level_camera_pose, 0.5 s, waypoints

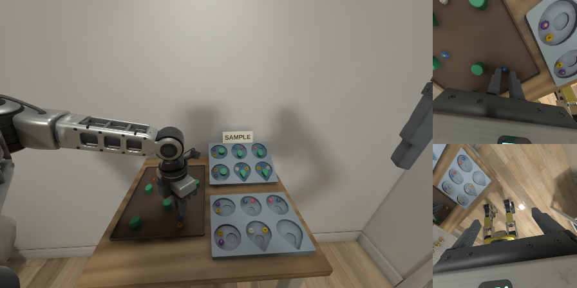R 258 96 120, 0 100 0, 90 0 -44, 110. L -103 384 317, 0 100 0, 72 0 -70, 17. Base. Camera 430, 0 49 87, 100 0 0
R565524280500600500590500456110 L474596329500600500572500430017 B500500500

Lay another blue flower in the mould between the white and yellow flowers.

L474598329500600500572500430023
